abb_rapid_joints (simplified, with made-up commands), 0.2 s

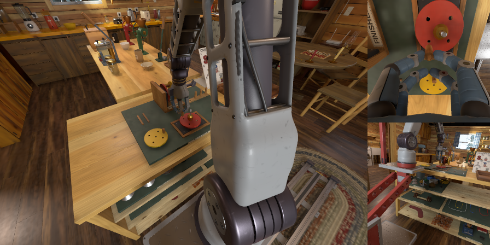R joints 17 22 117 0 39 163, 735 -142 953, 1 0 -100, -100 0 -1, 12, tips 18 -13 147, 18 15 147, -18 9 144, -18 -9 145. Torso joints 410. Base. Head -34 44. Camera 279 144 1385, 59 -40 -70, -56 -83 0
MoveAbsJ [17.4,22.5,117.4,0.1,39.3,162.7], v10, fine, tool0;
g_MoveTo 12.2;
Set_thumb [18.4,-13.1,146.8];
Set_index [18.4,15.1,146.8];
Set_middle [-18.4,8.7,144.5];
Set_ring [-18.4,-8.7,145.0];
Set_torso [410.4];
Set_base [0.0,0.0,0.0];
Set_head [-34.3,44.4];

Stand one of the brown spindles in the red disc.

MoveAbsJ [17.9,23.5,117.5,0.1,38.2,162.1], v50, fine, tool0;
g_MoveTo 0.0;
Set_thumb [18.4,-10.3,145.7];
Set_index [18.4,10.8,145.4];
Set_middle [-18.4,10.5,145.3];
Set_ring [-18.4,-10.7,146.0];
Set_base [0.0,0.2,0.0];
Set_head [-34.2,44.4];
